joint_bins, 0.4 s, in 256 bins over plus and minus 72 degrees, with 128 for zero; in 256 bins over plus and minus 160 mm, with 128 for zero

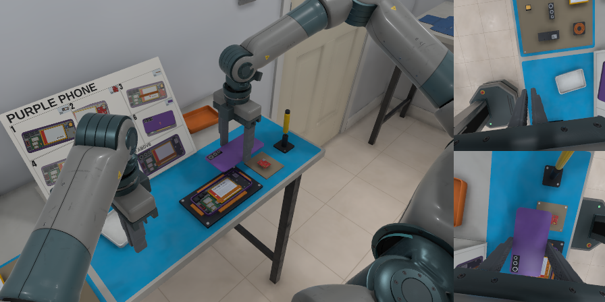R joints 119 10 -117 95 -62 68 -16, 578 11 923, 0 0 -100, -100 2 0, 79. L joints 104 69 -83 119 -76 104 -38, 477 390 976, 0 0 -100, 100 0 0, 9. Torso joints 583. Base. Camera 83 537 1545, 53 -53 -66, -70 -71 0

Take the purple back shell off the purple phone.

124 142 123 121 124 131 109 136 128 128 128 128 128 128 128 19 128 128 128 128
